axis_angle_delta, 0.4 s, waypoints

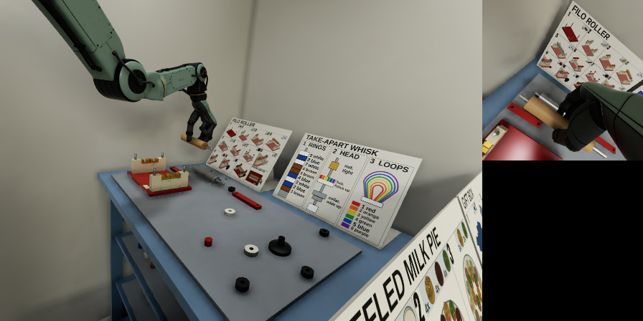R 666 294 182, -36 2 -93, 93 -5 -36, 25, tips 20 34 149, 31 79 150, 8 79 150, -13 51 67. Base. Camera 123 -541 370, 68 69 -25, 73 -68 13

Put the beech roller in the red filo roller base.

position: -11.4 1.1 -5.4; rotation: 0.05 1.00 -0.01 13.3; gripper: 1.1; thumb: 0.3 3.0 -1.1; index: -0.2 -1.7 -0.5; middle: -0.1 -1.6 -0.6; ring: 0.0 -0.1 0.1
base: 0.0 0.0 0.0
